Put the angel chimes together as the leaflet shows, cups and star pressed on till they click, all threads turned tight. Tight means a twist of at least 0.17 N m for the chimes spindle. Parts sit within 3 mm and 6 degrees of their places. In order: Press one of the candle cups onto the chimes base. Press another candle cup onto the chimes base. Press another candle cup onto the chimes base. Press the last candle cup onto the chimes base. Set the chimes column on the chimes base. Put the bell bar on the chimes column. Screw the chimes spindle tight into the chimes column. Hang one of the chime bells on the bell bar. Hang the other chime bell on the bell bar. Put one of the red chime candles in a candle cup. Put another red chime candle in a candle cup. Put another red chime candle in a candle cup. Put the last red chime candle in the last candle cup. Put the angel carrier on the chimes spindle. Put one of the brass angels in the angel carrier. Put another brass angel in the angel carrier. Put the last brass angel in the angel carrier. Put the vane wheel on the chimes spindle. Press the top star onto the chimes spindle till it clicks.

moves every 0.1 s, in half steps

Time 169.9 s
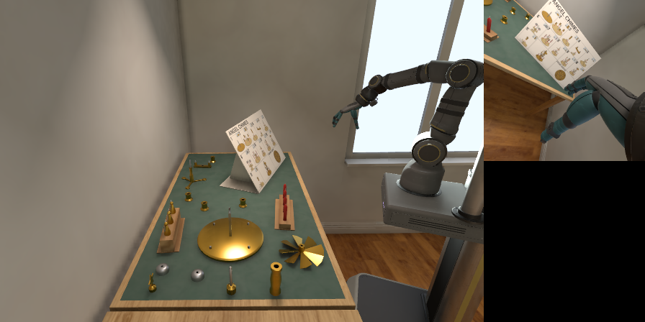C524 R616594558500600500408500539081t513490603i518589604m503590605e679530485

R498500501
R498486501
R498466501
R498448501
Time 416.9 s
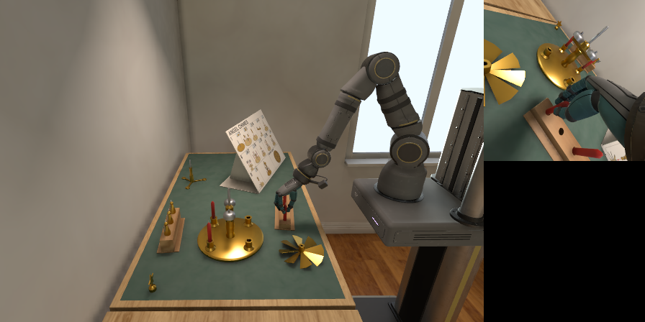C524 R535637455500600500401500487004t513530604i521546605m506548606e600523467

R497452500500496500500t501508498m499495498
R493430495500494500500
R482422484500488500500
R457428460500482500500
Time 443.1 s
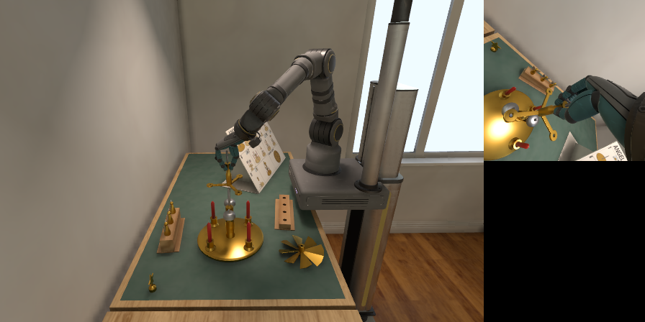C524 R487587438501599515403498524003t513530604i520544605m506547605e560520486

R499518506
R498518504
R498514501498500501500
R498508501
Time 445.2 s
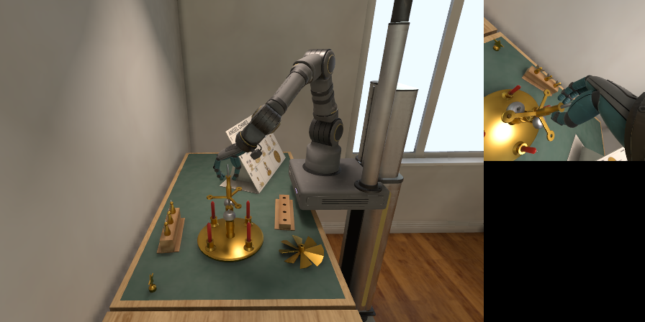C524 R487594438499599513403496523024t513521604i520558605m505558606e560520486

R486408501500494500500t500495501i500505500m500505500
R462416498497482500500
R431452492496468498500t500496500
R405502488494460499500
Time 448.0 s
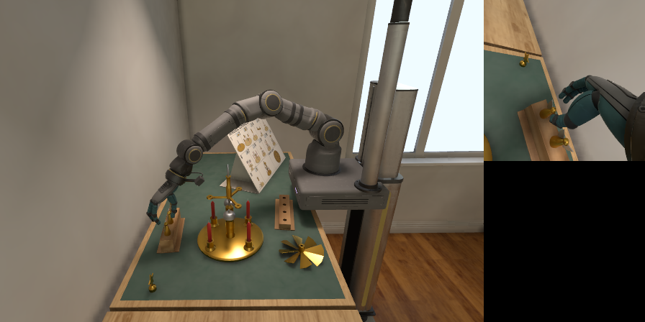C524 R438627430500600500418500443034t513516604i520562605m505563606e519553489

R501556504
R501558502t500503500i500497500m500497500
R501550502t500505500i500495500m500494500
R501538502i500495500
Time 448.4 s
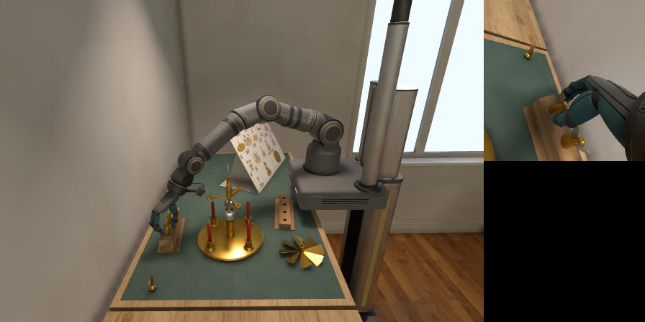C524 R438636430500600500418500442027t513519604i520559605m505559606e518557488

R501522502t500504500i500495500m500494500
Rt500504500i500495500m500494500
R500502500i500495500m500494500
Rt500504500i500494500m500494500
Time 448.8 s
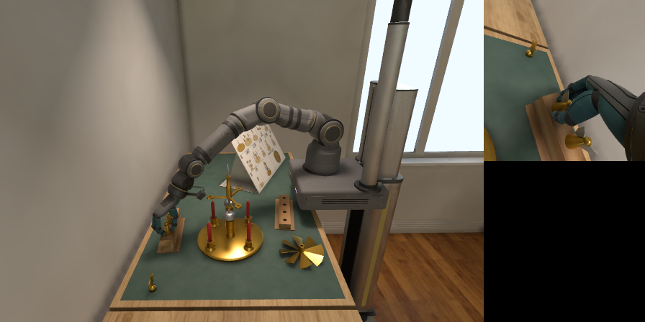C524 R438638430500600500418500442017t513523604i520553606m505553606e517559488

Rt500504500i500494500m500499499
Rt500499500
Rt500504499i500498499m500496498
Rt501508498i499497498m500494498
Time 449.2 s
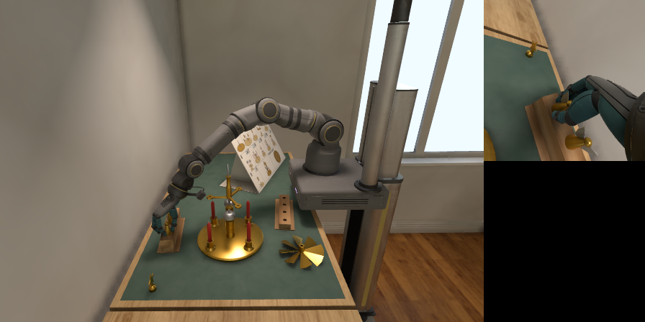C524 R438638430500600500418500442015t513523605i520551606m506551605e517559487

R500490503
R500470503t501509498i499497499
R500444503500502500500
R501416502500504500500
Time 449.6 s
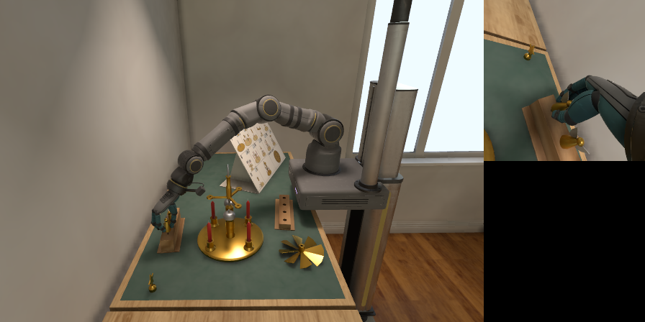C524 R438633430500600500418500443014t513524604i520551605m506551605e518557488

R508402501500512500500
R523398499500526500500
R544410497502538499500
R566424495502546499500
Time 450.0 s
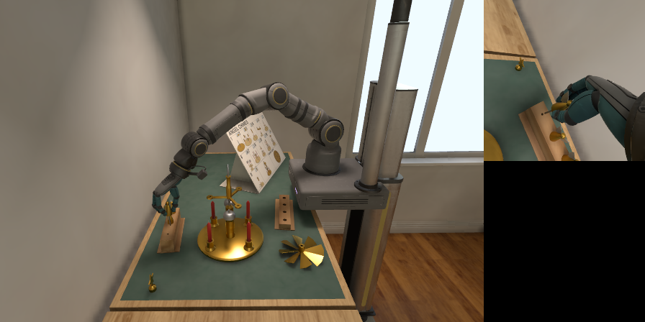C524 R443618429500600500411500455014t513524604i520551605m506551605e524546486

R583438494500550500500e586416463
R591444495500550500500t500510498i499495499m499494499
R596448497500550500500t500511497m499494498
R596450497500550500500i499495498
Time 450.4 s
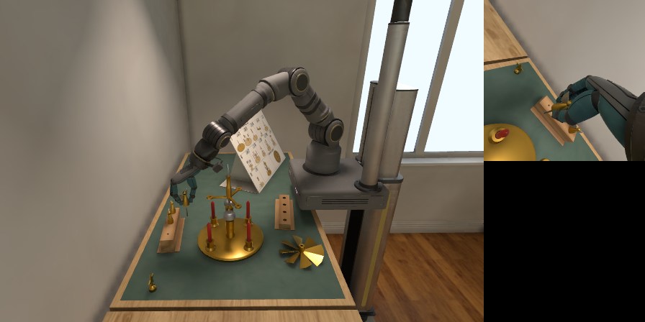C524 R457609428500600500402500481014t513524605i520550606m505551606e539533480

R594452495500550500500t501511497
R594452495500550500500
R596452494502550499500
R596452494502550499500
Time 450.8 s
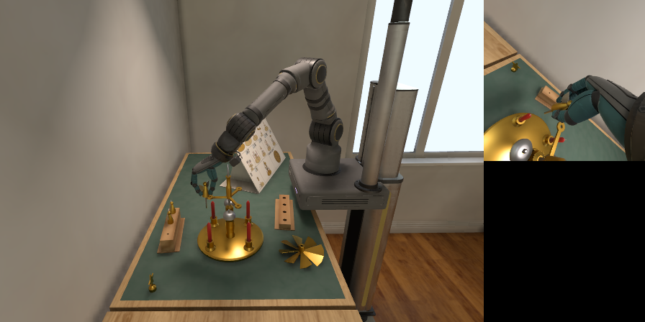C524 R473601427500600499400500510014t513524605i520550605m505551606e551526478

R595452492502550499500
R595452492502550499500
R590458493502548499500
R584474496502544499500
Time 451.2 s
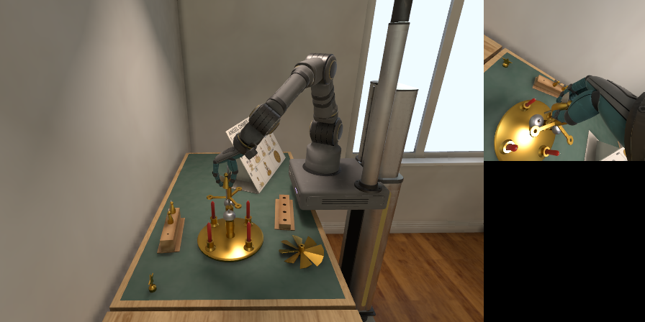C524 R488594426499600500407500537014t513524605i520550605m505551606e559523478

R566494495502536499500
R542516497502528499500
R520524499502520499500t500510497i500496499m500495498
Rt500508498i500497500m500496499
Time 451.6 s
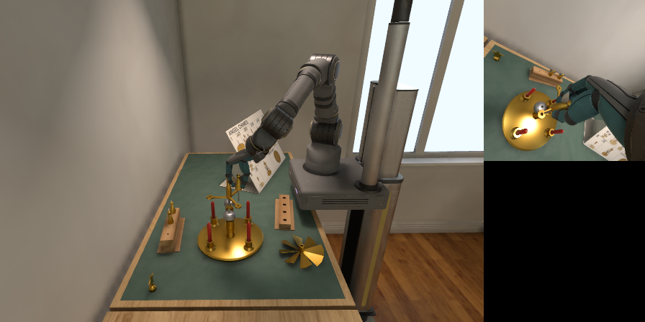C524 R495595425500600500414500551014t513524605i520550605m505551606e561523477

hold
Ri499497499
Rm500495498
hold
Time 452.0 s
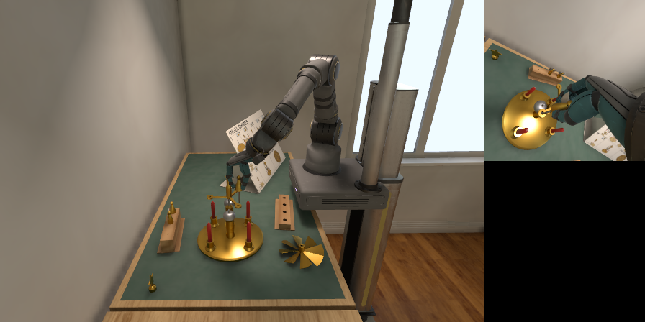C524 R495596425500600501415500552014t513524605i520551605m505551606e560524476

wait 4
R494504502502500499500
R491510502503500497500
R490516503
R494518502
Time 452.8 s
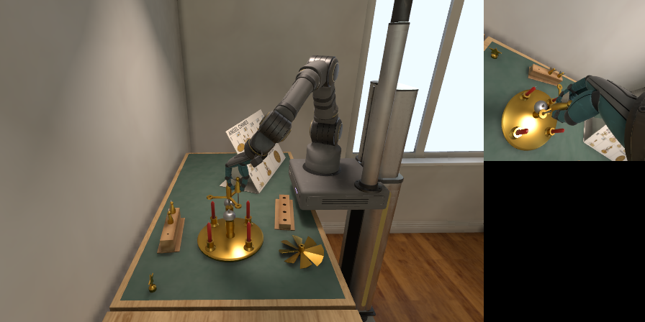C524 R494597425501600502415500552014t513524605i520551605m505551606e560525475

R497518503
R500516503
hold
hold
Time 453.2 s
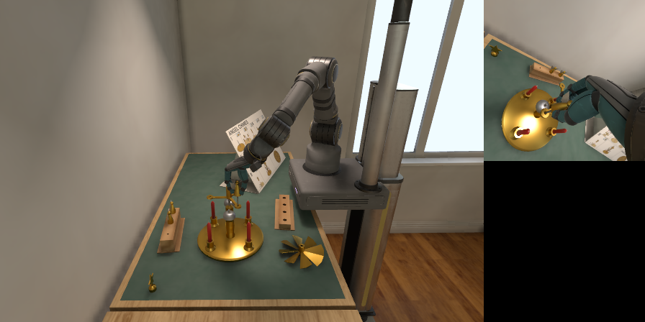C524 R494600425501600502415500552014t513524605i520551605m505551606e559525474

hold
hold
R498514501
R498528501
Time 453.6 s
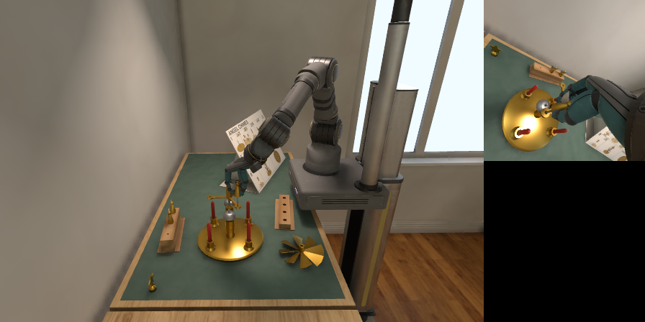C524 R494601425501600502415500552014t513524605i520551605m505551606e559525474

R500540503
R500542503t499506498m500496498
R500536503t500502500i500499500m500499500
R498526501t500499500i500501500m500501500
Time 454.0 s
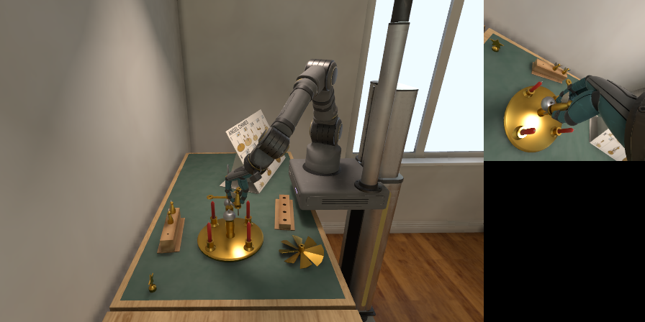C524 R494608425501600502415500552015t512523605i520551606m505551606e558527472

R498514501i500502500m500501500
Rt500499500i500502500m500502500
Rt500498500i500503500m500503500
R500500503t500495500i500507500m500507500
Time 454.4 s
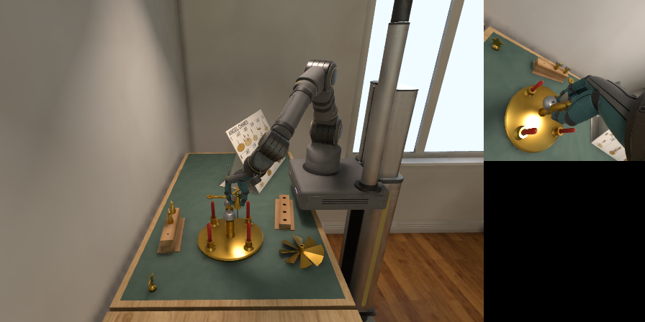C524 R494609425501600502415500552020t512522605i520554606m505554606e558527471

Rt500495500i500508500m500508499
Rt500497500
Rm500502499
R498492501
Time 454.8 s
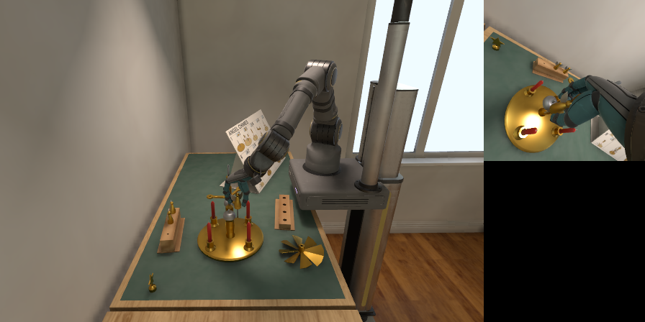C524 R494609425501600502415500552030t512518605i520561606m505561605e558527471

R498474501
R498448501t500498500i500502500m500502500
R497420503
R478414505500502500500
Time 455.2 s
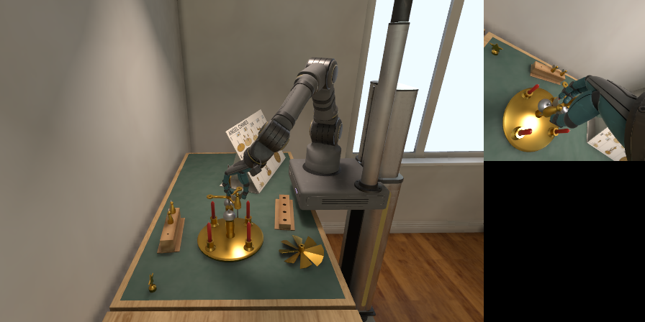C524 R494601425501600502415500552033t512516605i520563606m505562605e559526473

R438438509500504500500
R401478514500506500500
R373518519500508500500
R367540524498508501500
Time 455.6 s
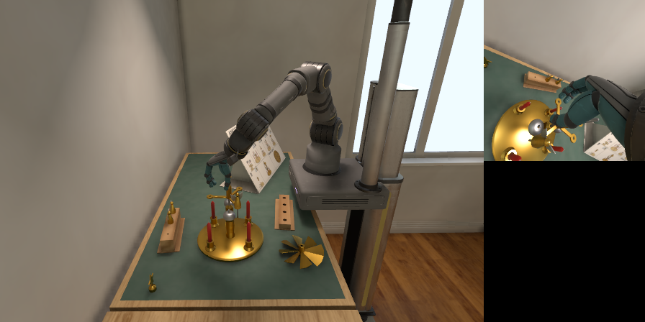C524 R479597427501600502417500555034t512516605i520563606m505563605e554529472

R366552532498508501500
R372554546498508501500
R377556562498508501500
R387556577
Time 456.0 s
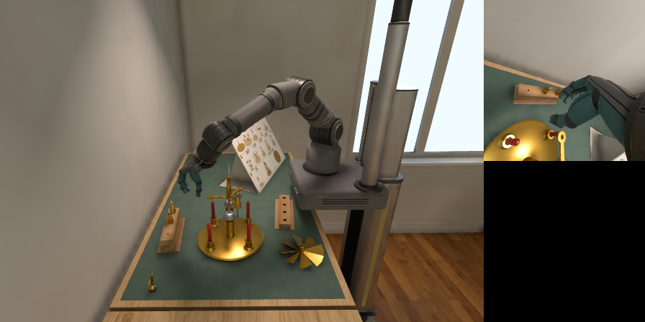C524 R458606434501600502419500559034t512516605i520563606m505563605e541539468

R397556592497506503500
R408554599497506503500
R417550601497508503500
R429548597498508501500
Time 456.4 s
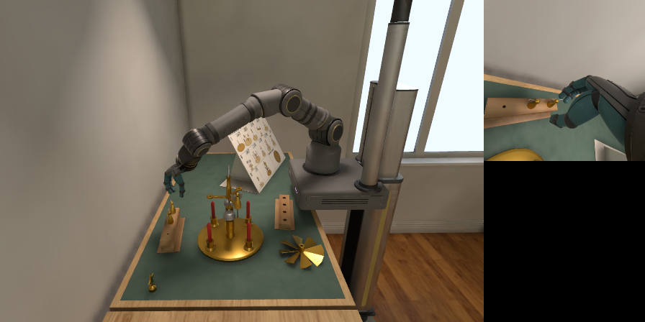C524 R443615450501600500421500562034t512516605i520563606m505563605e532546471

R444550583
R460552561500504503500
R475550536500504503500
R488540520
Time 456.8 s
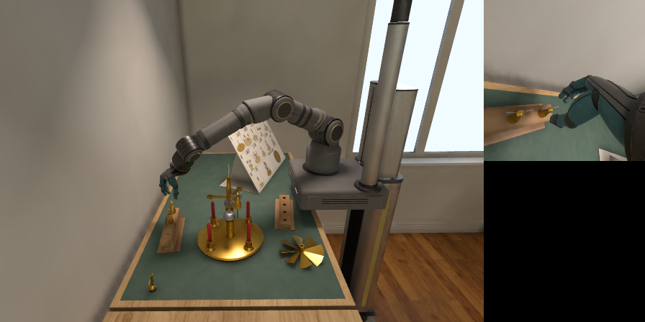C524 R436623459500600500423500564034t512516605i520563606m505563605e527551474

R496526508500502500500
hold
hold
hold
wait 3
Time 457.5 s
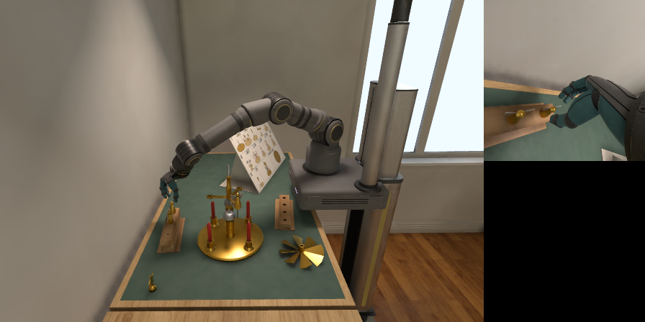C524 R436626460500600500423500564034t512516605i520563606m505563605e526552474

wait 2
R498518501
R498538501
R498556501
R498558501t500504500i500496500m500497500
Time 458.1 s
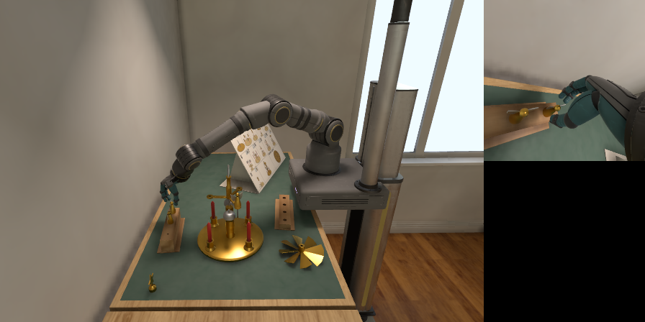C524 R436631460500600500423500564034t512516605i520563606m505563605e525555473

R500550503t500506500i500494500m500495500
R501538502t500506500i500494500m500495500
R501522502t500505500i500494500m500495500
Rt500505500i500494500m500495500
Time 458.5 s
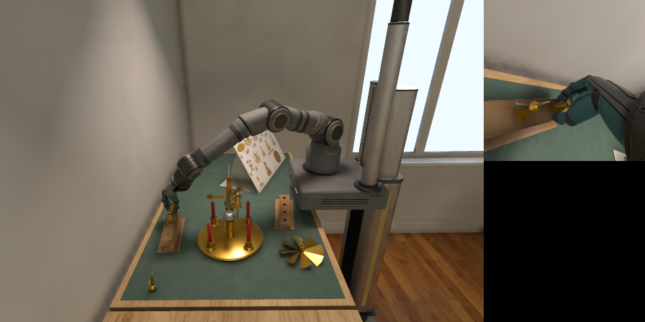C524 R436638459500600500423500564022t512522605i520556606m505557605e524559472

Rt500505500i500494500m500495500
R500500503t500505500i500494500m500495500
Rt500502499i500498499m500499499
Rt501506498i499497499m500498499
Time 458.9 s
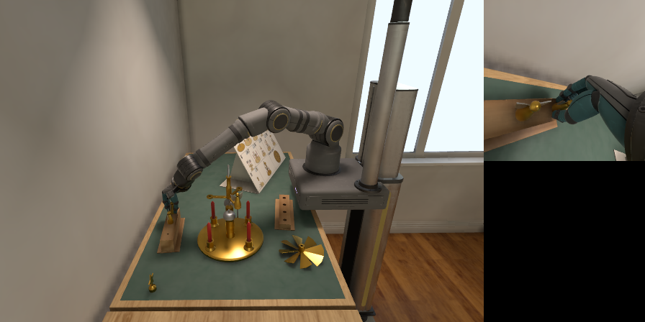C524 R436638459500600500423500564016t512524605i521551606m505554605e524559472

Rt501511496i499496498m500496498
Rt501512496i499495498
R500488503i499494498m500495498
R500470503
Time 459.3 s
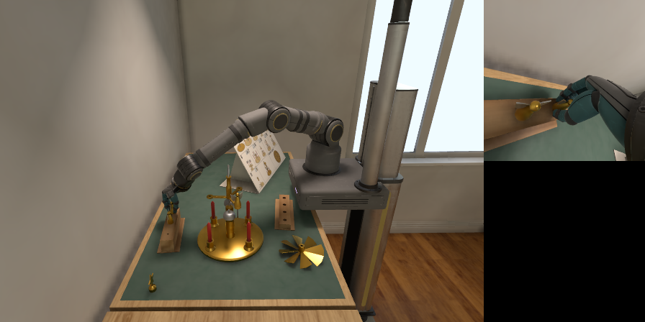C524 R436638460500600500423500564014t513526604i520552605m506554605e524559472

R498446501500498500500t501510497
R500424500500496500500
R501420502500486500500
R503432500500472500500
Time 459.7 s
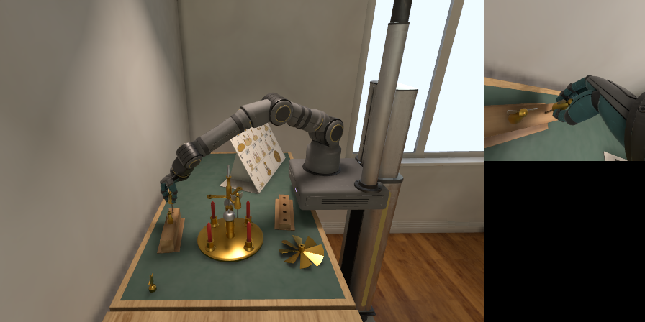C524 R436627459500600500421500561014t513526604i520552605m506553605e526553474

R506450501500460500500
R507462499500452500500
R509464498500450500500
R512466495500450500500
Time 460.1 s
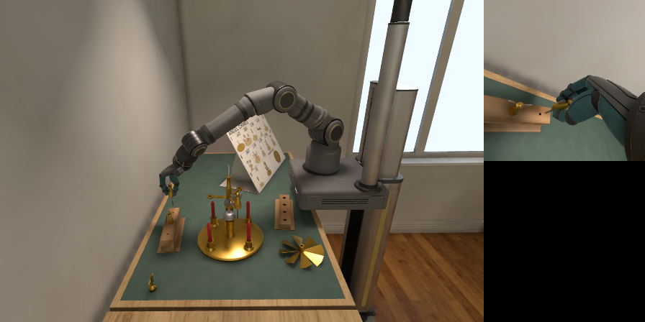C524 R437620459500600500408500538014t513526604i520552605m506553605e529544478

R515468493499450498500
R519472492499450498500
R521474491500450500500
R522476489500450500500
